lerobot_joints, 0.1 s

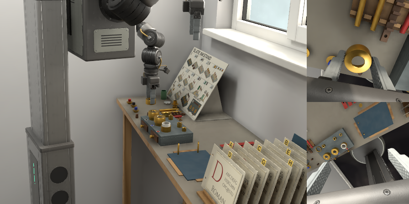R joints 143 15 -125 132 -43 28 -132, 380 -136 457, 0 0 -100, -45 -89 0, 110. L joints 75 40 -115 99 -57 -16 -44, 451 306 77, 0 0 -100, -18 -98 0, 48. Torso joints 895. Base. Camera -502 -1456 701, 46 84 -30, 88 -47 3
{"right_j1.pos": 143.5, "right_j2.pos": 15.4, "right_j3.pos": -125.4, "right_j4.pos": 131.6, "right_j5.pos": -43.5, "right_j6.pos": 27.6, "right_j7.pos": -131.6, "right_grip.pos": 100, "left_j1.pos": 75.1, "left_j2.pos": 40.2, "left_j3.pos": -114.8, "left_j4.pos": 98.7, "left_j5.pos": -57.1, "left_j6.pos": -16.3, "left_j7.pos": -44.1, "left_grip.pos": 44, "t1.pos": 895.1, "forward.pos": 0.0, "left.pos": 0.0, "turn_left.pos": 0.0}

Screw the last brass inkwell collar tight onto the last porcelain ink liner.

{"right_j1.pos": 143.5, "right_j2.pos": 15.4, "right_j3.pos": -125.4, "right_j4.pos": 131.7, "right_j5.pos": -43.4, "right_j6.pos": 27.5, "right_j7.pos": -131.5, "right_grip.pos": 100, "left_j1.pos": 74.5, "left_j2.pos": 37.2, "left_j3.pos": -111.3, "left_j4.pos": 103.3, "left_j5.pos": -62.3, "left_j6.pos": -19.0, "left_j7.pos": -21.3, "left_grip.pos": 39, "t1.pos": 895.2, "forward.pos": 0.0, "left.pos": 0.0, "turn_left.pos": 0.0}
